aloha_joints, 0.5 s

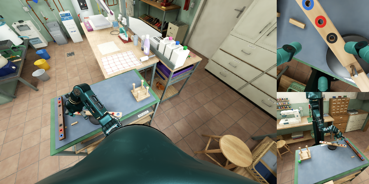R joints -41 30 96 46 -100 133, 369 382 127, -8 14 -99, 31 -94 -16, 81, tips 0 -49 152, 42 24 152, -42 24 153. Torso joints 710. Base. Camera 102 -3 744, 57 -3 -82, -5 -100 0
[-0.710, 0.528, 1.677, 0.800, -1.744, 2.313, 0.55, 0.000, -0.049, 0.152, 0.042, 0.024, 0.152, -0.042, 0.024, 0.153, 0.710, 0.000, 0.000, 0.000]

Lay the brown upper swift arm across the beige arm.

[-0.985, 0.732, 1.254, 0.558, -1.453, 2.205, 0.54, 0.000, -0.048, 0.153, 0.042, 0.024, 0.153, -0.042, 0.025, 0.152, 0.710, 0.000, 0.000, 0.000]
